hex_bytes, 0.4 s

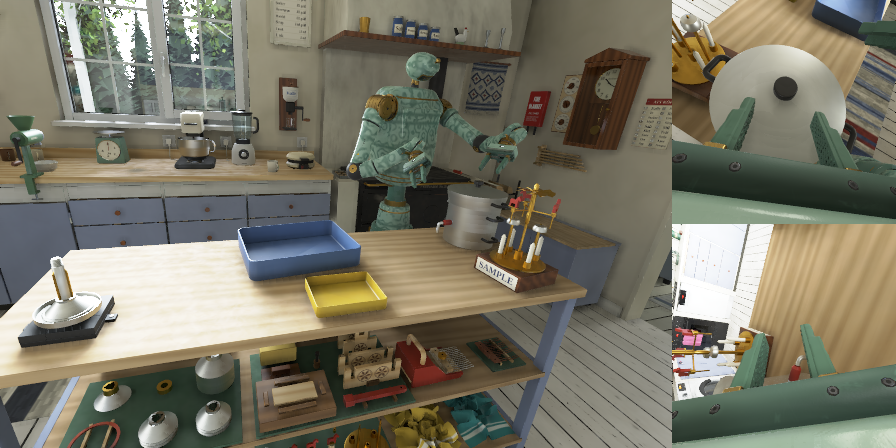R 353 286 1315, -4 56 -83, -64 62 45, 36. L 642 222 1342, -59 65 -49, -62 2 78, 62. Base. Camera 529, 2 35 94, 100 -5 0

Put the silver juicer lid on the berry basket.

800800800800800800AB454F7B345C7A38858C66FA800800800
